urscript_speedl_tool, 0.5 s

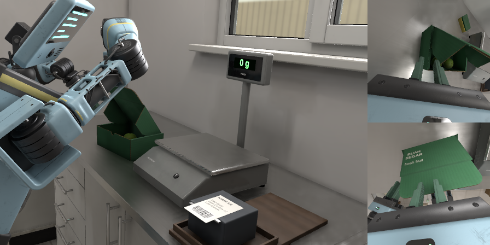R -239 199 1307, 8 99 8, 69 1 -73, 24. L -345 319 1393, 65 76 5, 56 -42 -71, 24. Base. Camera 464, 1 25 97, 100 -5 0

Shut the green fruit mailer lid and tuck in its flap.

speedl(in_tool([0.000, 0.000, 0.000, 0.00, 0.00, 0.00]), a=5) # right
rq_move(200) # right
speedl(in_tool([-0.017, 0.011, 0.023, -0.79, -0.64, -0.36]), a=5) # left
rq_move(200) # left
set_base([0.000, 0.000, 0.000])
